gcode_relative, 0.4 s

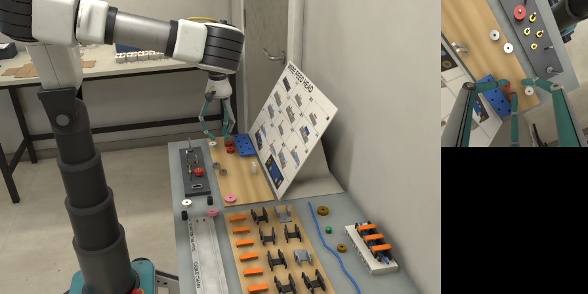R 432 125 70, -1 -1 -100, -51 86 0, 34, tips 0 -23 200, 21 12 200, -21 12 200. Camera 279 -1098 715, 11 87 -49, 99 -15 -5

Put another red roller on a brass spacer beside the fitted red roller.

G91 G1 X21.2 Y31.8 Z-25.0 A-0.1 B-0.3 C-0.4 S34.3
